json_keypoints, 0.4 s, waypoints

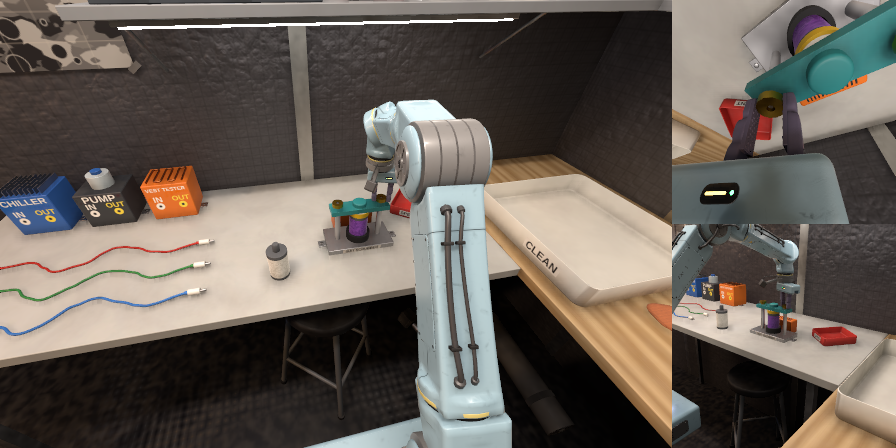R 634 -78 986, 0 0 -100, 31 95 0, 27. Base. Head -12 40. Camera 23 167 1425, 75 -16 -64, -21 -98 0
{"arm": {"points": [633.8, -78.3, 1105.7, 626.4, -100.1, 985.6, 641.1, -55.8, 985.7]}, "base": [0.0, 0.0, 0.000], "head": [-0.215, 0.692]}

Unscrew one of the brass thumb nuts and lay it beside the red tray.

{"arm": {"points": [621.6, -79.5, 1105.8, 627.8, -87.6, 985.8, 617.0, -70.7, 985.7]}, "head": [-0.216, 0.692]}
